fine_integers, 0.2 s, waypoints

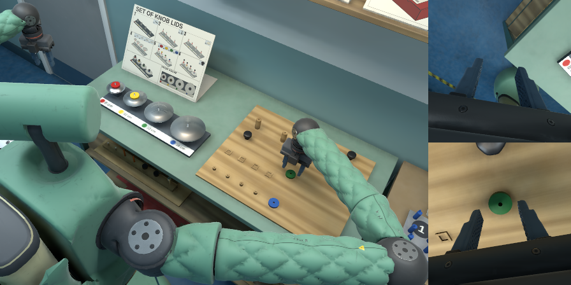R 672 -366 50, 0 0 -100, 0 -100 0, 52. L 450 665 181, 0 0 -100, 48 -88 0, 48. Base. Camera -149 -531 1124, 54 34 -77, 57 -82 4
67216,-36581,4988,-31382,66,-5,5172,44976,66499,18130,30429,7761,-9,4823,0,0,0

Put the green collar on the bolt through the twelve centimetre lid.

67330,-36745,2388,-31394,80,17,5172,45059,66519,18184,30359,7944,-4,4823,0,4,6
